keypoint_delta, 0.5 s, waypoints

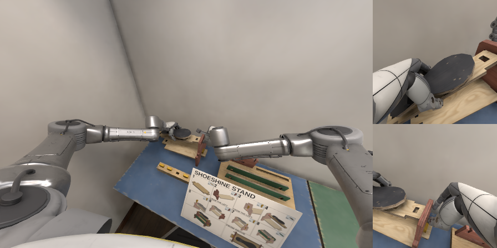R 115 603 468, -28 95 13, 42 0 91, 12, tips 15 31 134, 16 70 135, 7 47 81, -11 43 71. L -63 671 548, 31 94 -15, -43 0 -90, 52, tips 13 -17 134, 25 -85 135, 7 -85 135, -11 -86 132. Base. Camera 804, 0 71 70, 100 0 0

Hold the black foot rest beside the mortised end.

R500500500498500496502500504t499500500i500500500m500501500r501500500 L510478495485508523472508497t501468492i498518497m500511498r499504499
